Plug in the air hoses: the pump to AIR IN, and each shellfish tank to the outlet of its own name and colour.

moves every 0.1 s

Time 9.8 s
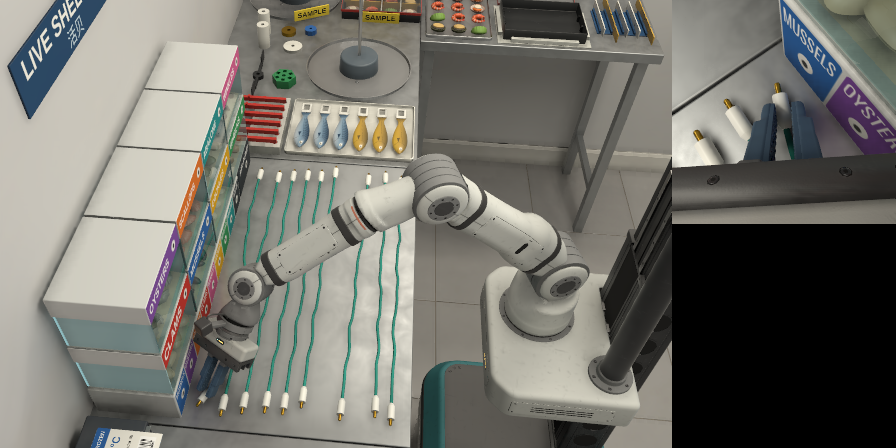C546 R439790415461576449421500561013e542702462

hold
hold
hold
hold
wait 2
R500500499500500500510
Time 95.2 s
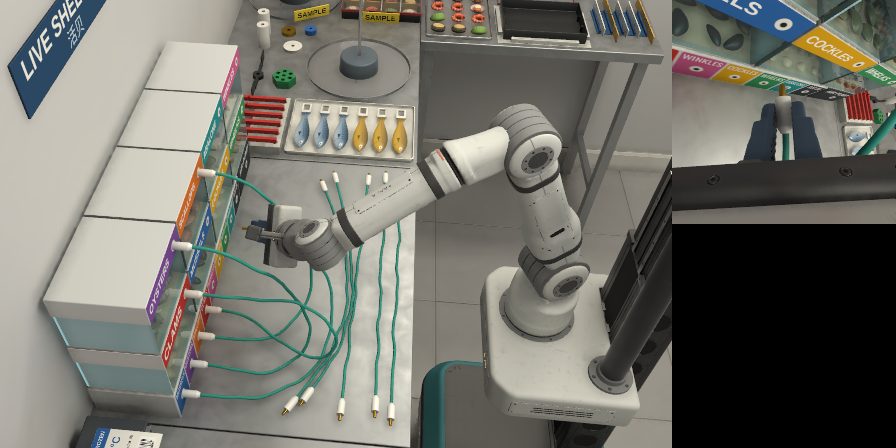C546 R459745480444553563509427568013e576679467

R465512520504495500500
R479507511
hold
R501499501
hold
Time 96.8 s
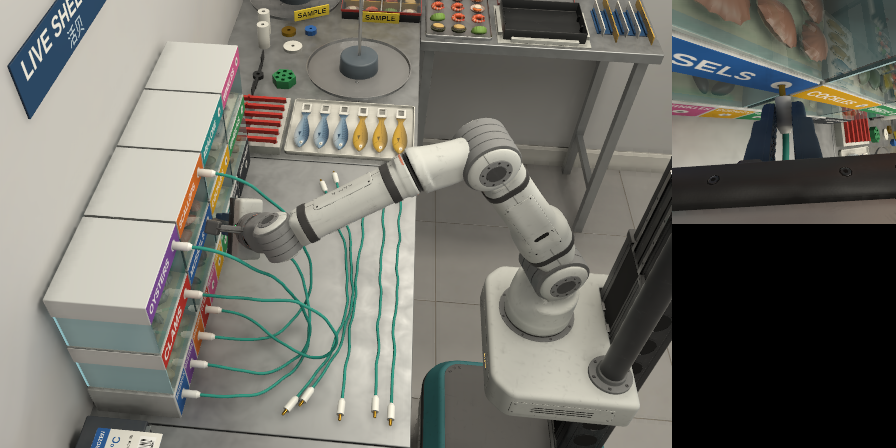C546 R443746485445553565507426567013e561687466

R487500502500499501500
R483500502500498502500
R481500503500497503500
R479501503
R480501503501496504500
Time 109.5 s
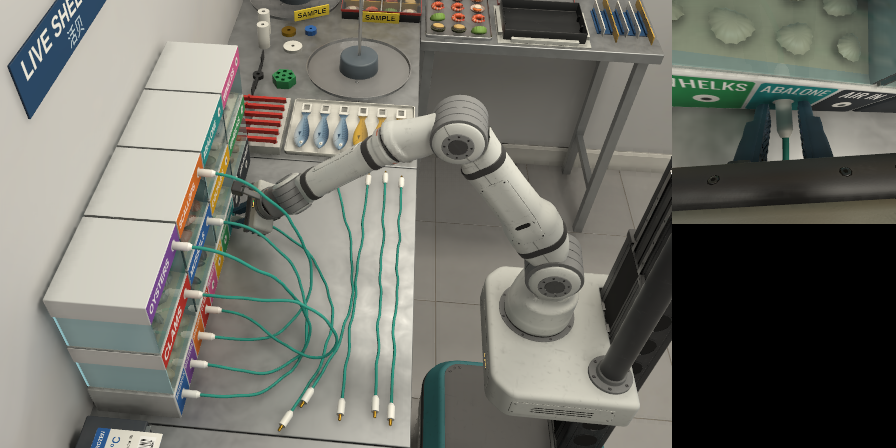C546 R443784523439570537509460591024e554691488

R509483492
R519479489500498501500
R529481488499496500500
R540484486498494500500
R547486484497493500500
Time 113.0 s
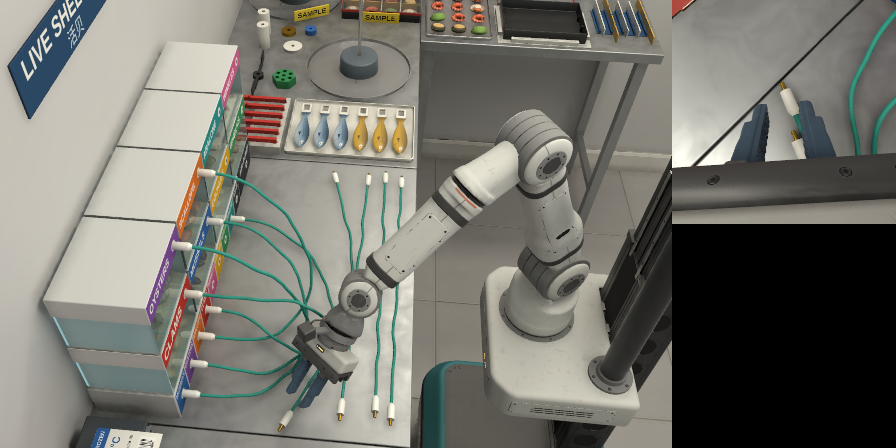C546 R482779404453577457432500574027e577679461

R492508498
hold
R500499500
hold
R500500499
R497505497500498500500
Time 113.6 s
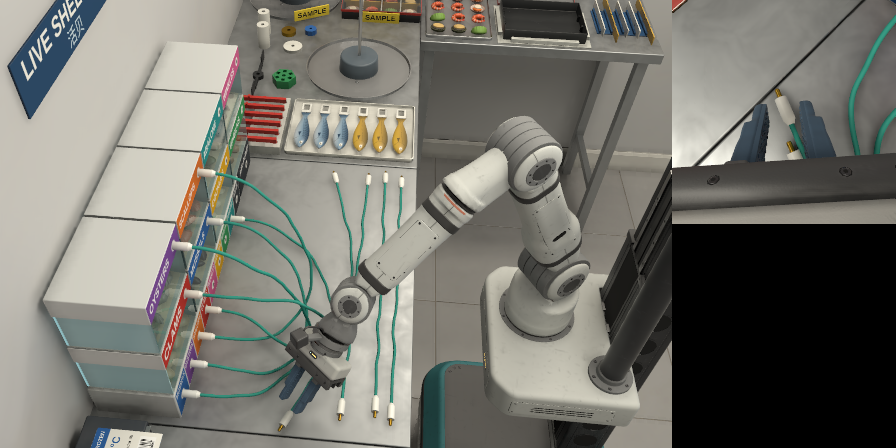C546 R480781403453577457432500574027e575681460

R494511495500497500500
R493516494500497500500
R495517495500497500500
R497516497
R499514499
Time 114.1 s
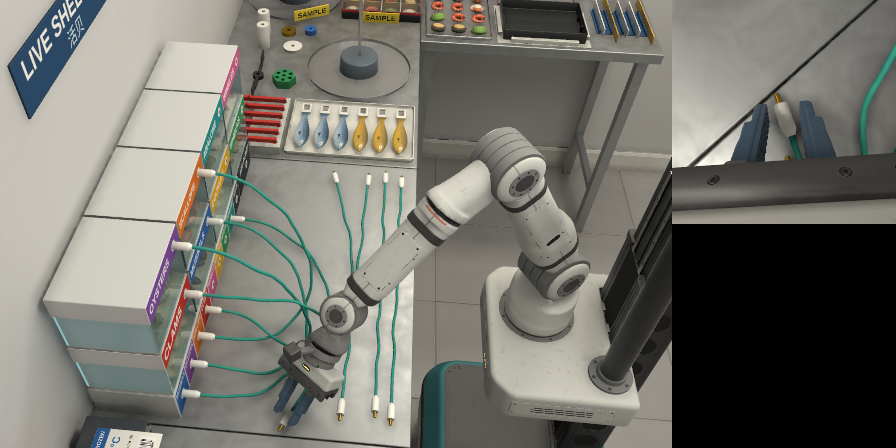C546 R477788401455577454429500570027e568684457

R501509500
R501505500
hold
hold
R500500500500500500473
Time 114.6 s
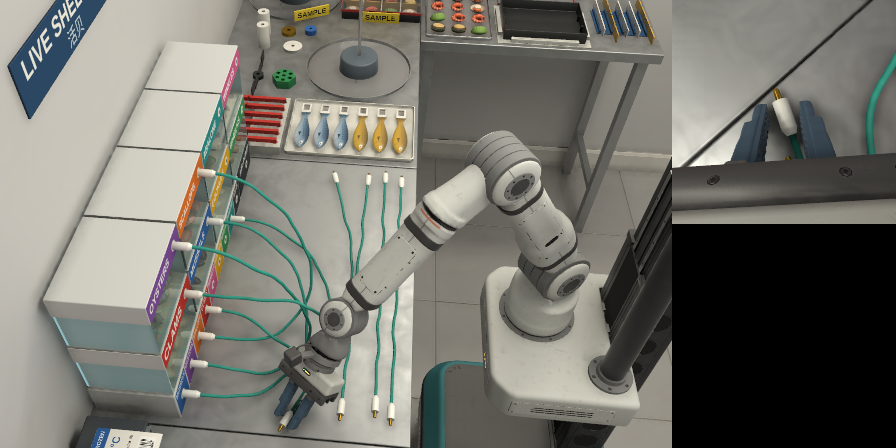C546 R477791401455577454429500570027e567685457

hold
hold
hold
hold
hold
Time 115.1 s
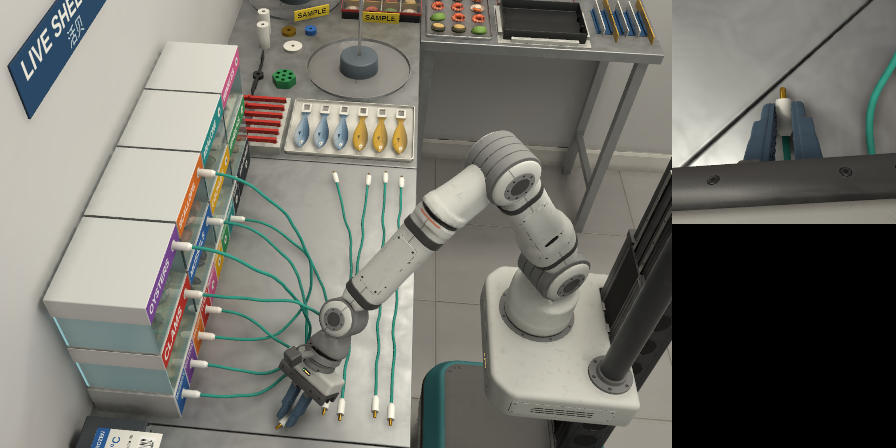C546 R477791401455577454429500570013e567685457

hold
hold
R506489501500502500500
R513476503499505500500
R523465506499508500500
R529462510499509500500
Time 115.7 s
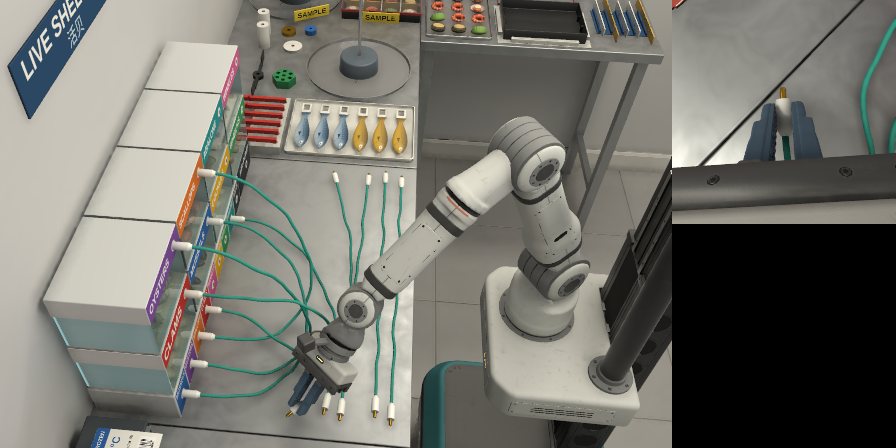C546 R484780403451576458435501576013e576680460

R530460515499510500500
R530459520499510500500
R528460525500509500500
R526461530500508500500
R521463535500508499500
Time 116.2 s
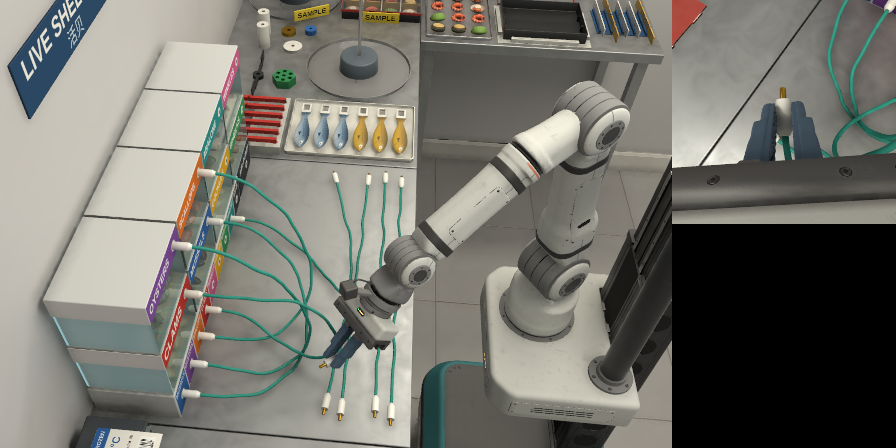C546 R500759416444575465448501586013e602672473

R518464539500507499500
R513466543500505499500
R510468545500505499500
R506471547501504499500
R502473549501503499500
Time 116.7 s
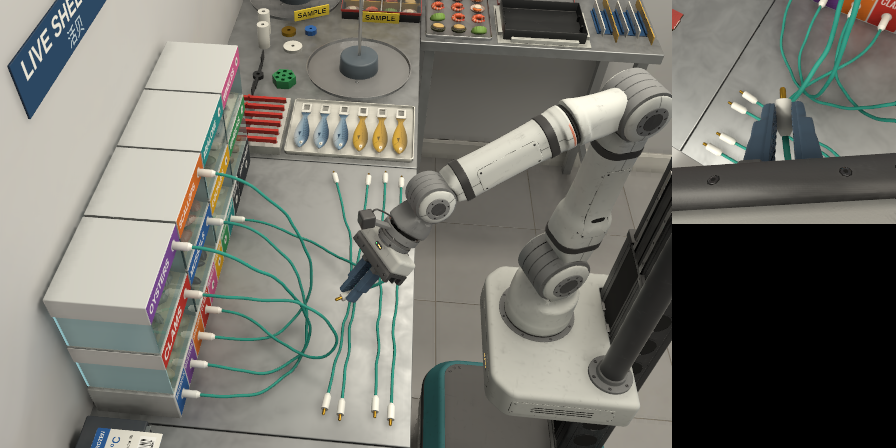C546 R506742439442576470456501590013e624672482

R498475551501503499500
R495476552501503500500
R492478552501503500500
R489480553500503499500
R486482553500503499500
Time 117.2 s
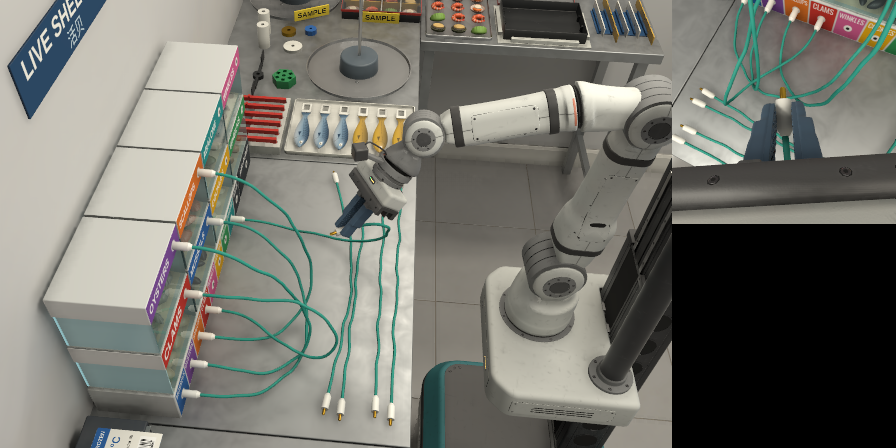C546 R503730467441576473460502592013e629673478

R484483553501504500500
R482484552501505500500
R479486551501505500500
R477487551501506500500
R476487551500508500500
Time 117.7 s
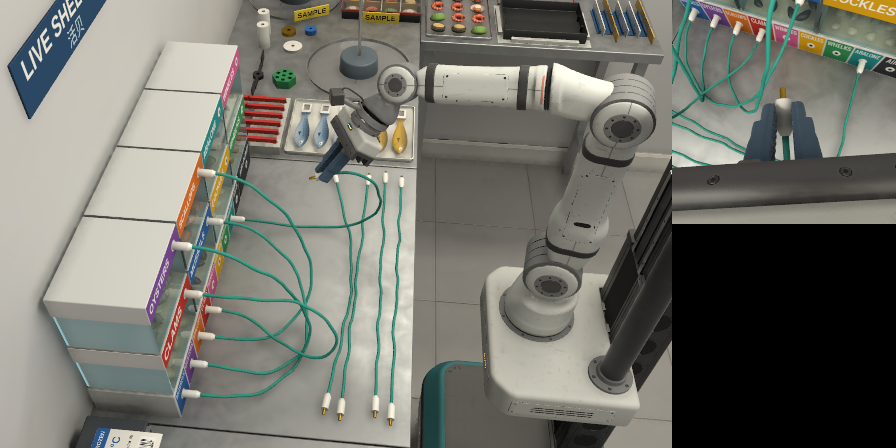C546 R492722494439577480469500595013e617672477

R474487550500509500500
R471488548501511500500
R467489545501513500500
R464490543500515501500
R459492538500517501500
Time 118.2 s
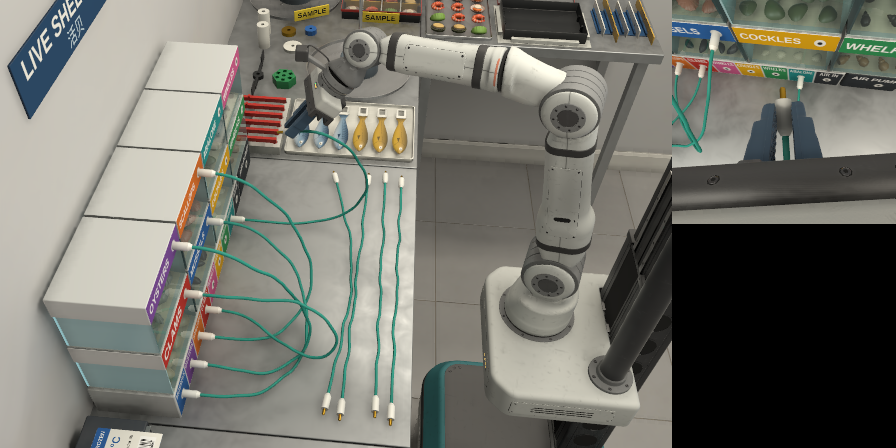C546 R475716519437577494492501600013e599673484

R455494532501518501500
R455497521501514501500
R459501512500508501500
R475501505500504501500
R491500501
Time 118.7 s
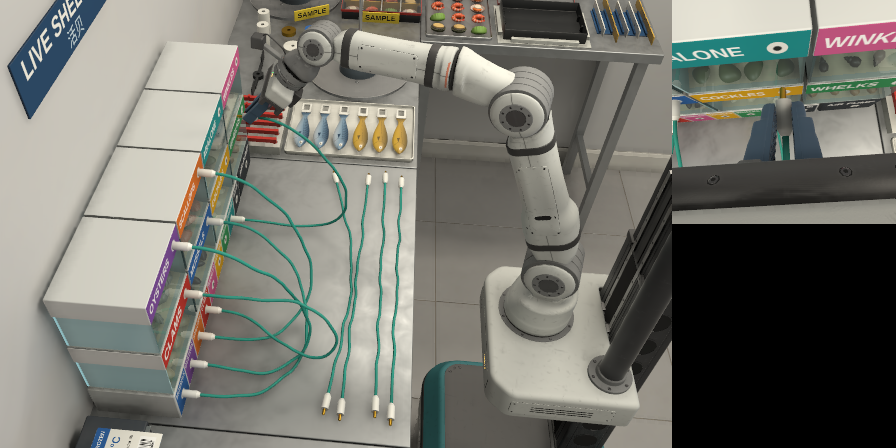C546 R456715527436577506510500599013e580678491

hold
hold
hold
hold
hold
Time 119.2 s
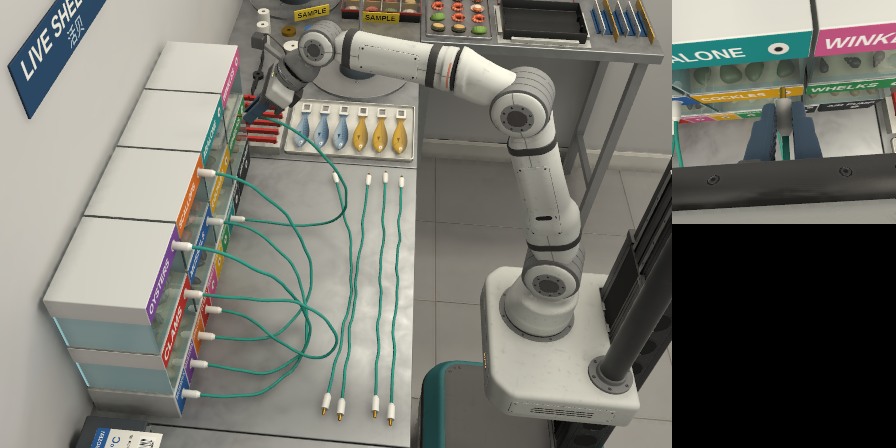C546 R456715527436577506510500599013e580678491

hold
R491498501
R483496501
R480497501
R484497501
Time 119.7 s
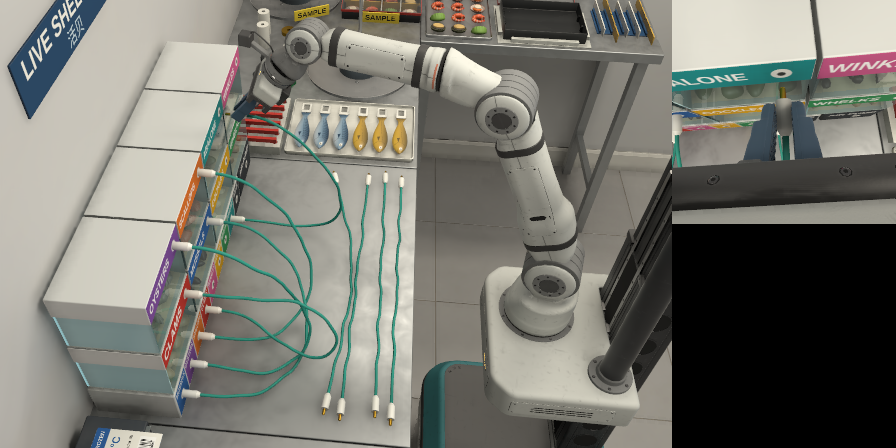C546 R450714528436577506510500599013e574680492

R488497501
R489499501
R489500501500500501500
R487500501
R483501501500500503500
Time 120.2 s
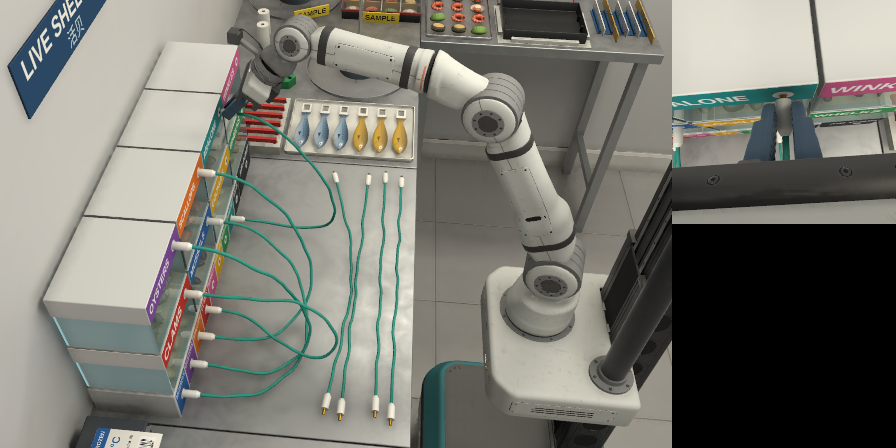C546 R446713528437577506510500599013e568683494

R480501502501500505500
R479501502
R482501501
R482501501
R483501501
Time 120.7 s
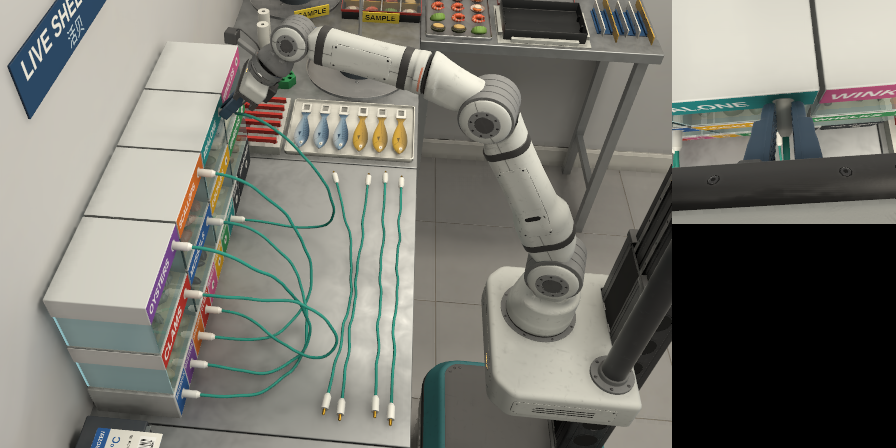C546 R444713528436577506510500600013e566685495

R491501500500500503500
R499501500500500501500
R501501499
hold
hold
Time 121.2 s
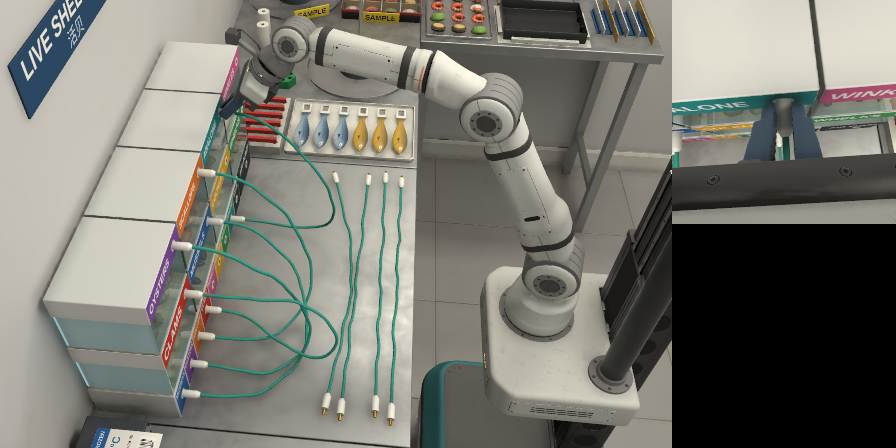C546 R444713528436576507510500599013e568683494

hold
R499500500
R498500500500500499511
hold
R499500500
hold
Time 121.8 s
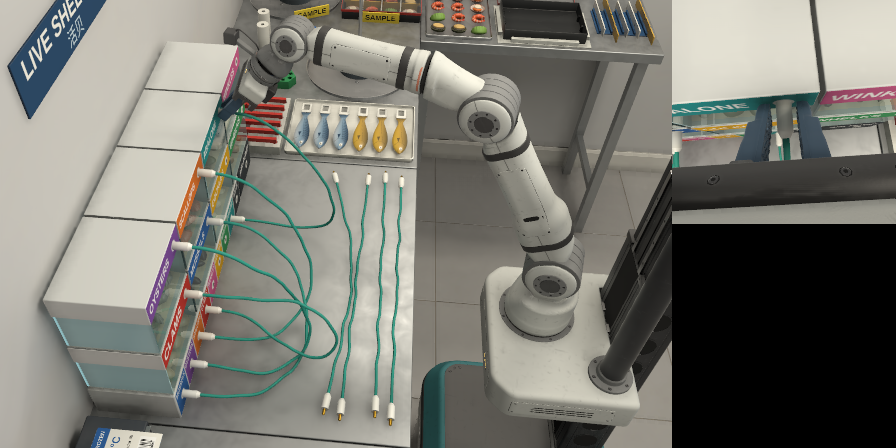C546 R444713528437577507510500599024e567684494

hold
hold
hold
hold
R505490499
R510481500
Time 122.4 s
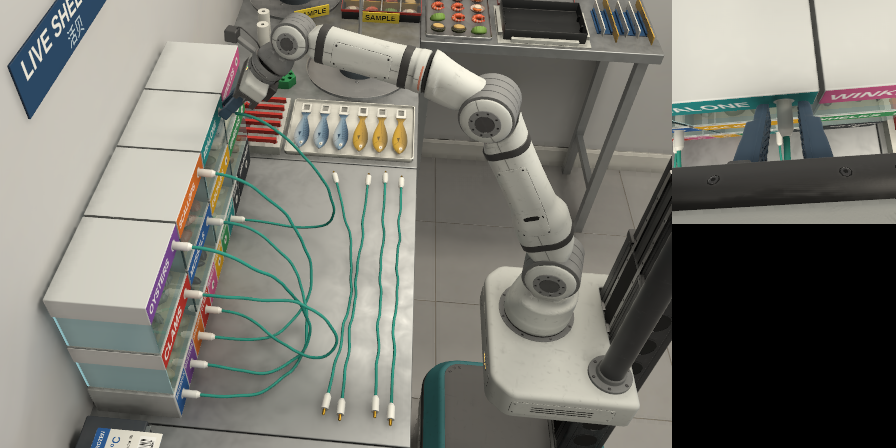C546 R445711528436577506510500600024e568684494

R519477505500504501500
R527482511500509500500
R535494517500514500500
R538508521500517500500
R536521522500518500500
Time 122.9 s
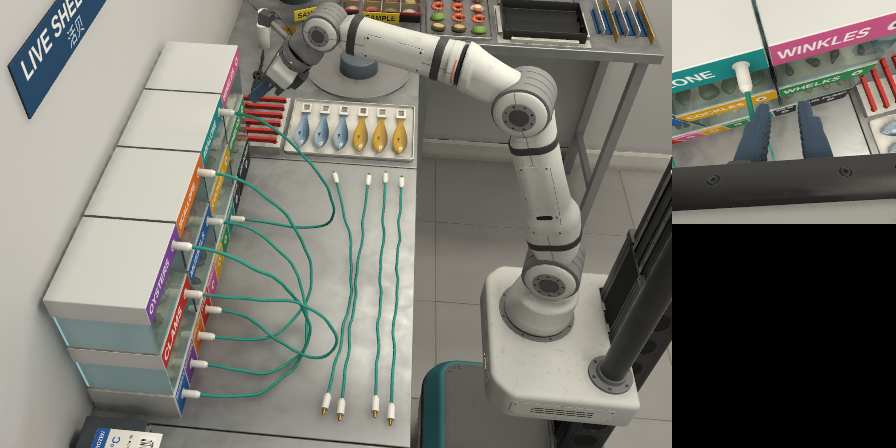C546 R462708536439576520532500595024e581678491

R533529521500519500500
R531535520500519500500
R530538519500519500500
R529541518500519499500
R527544517500518499500
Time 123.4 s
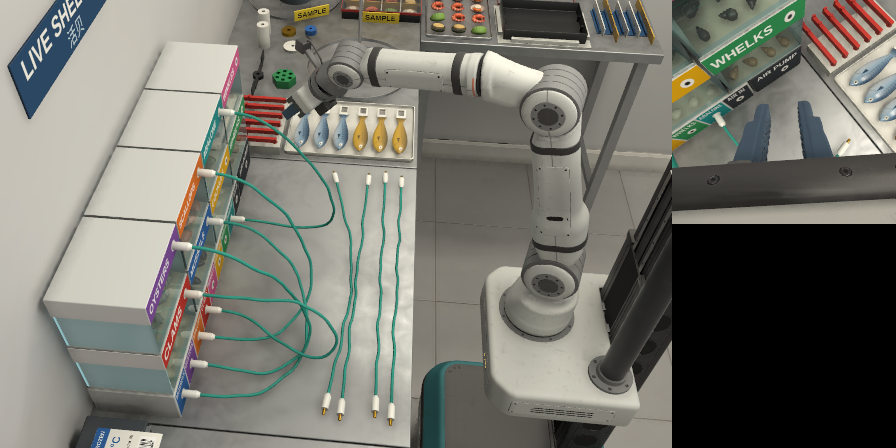C546 R478728547450577540563500578024e591674487

R526546516500518500500
R526547515500519500500
R525547514500519500500
R523548513500519500500
R522548512500519500500
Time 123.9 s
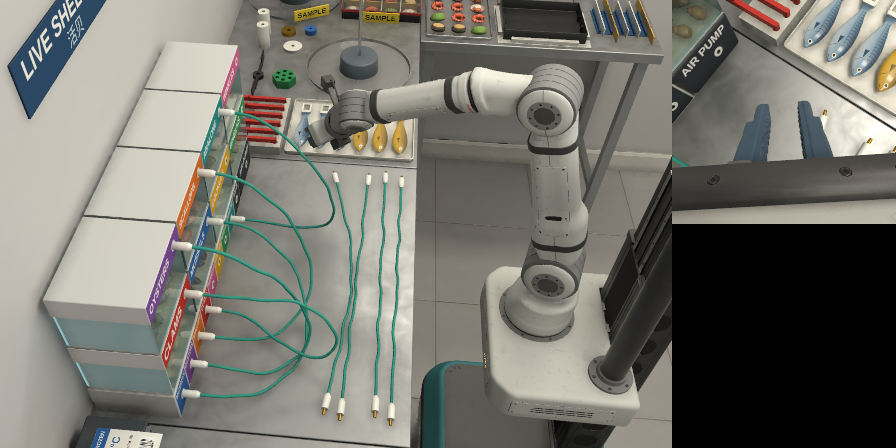C546 R491754555467577555586500552024e590674488

R522548510500519500500
R521547509500519500500
R519545509500519500500
R516542510499516500500
R512536509499512500500
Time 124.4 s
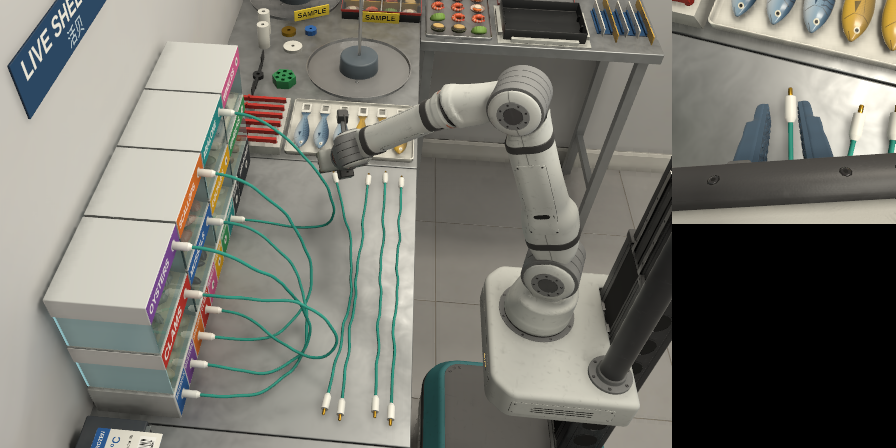C546 R501778560486577562598500522024e579678493

R506520506500507500500
R502507502
hold
hold
R498505504
